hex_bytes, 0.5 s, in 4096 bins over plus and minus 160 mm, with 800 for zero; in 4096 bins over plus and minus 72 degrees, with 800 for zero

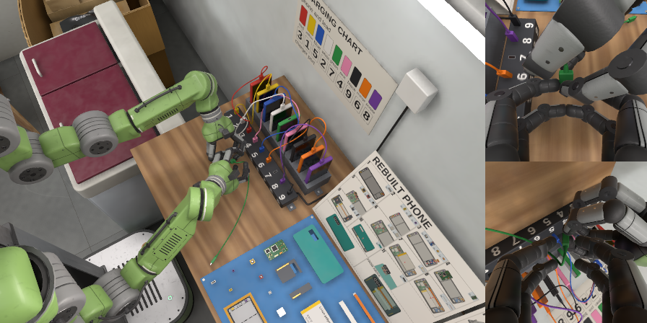R -34 1042 479, 34 59 73, -43 -60 68, 23, tips 18 -20 147, 18 20 147, -18 19 146, -18 -20 147. L -55 1081 498, 31 78 -54, -87 0 -49, 12, tips 18 14 130, 18 -14 131, -18 -6 130, -18 6 130. Base. Camera 1172, -1 91 42, 100 2 0

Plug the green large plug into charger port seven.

800800800800800800CFE80080080080080080080080080080080D7FE800800800800800800FFF800800800800800800800800800800800800800800800
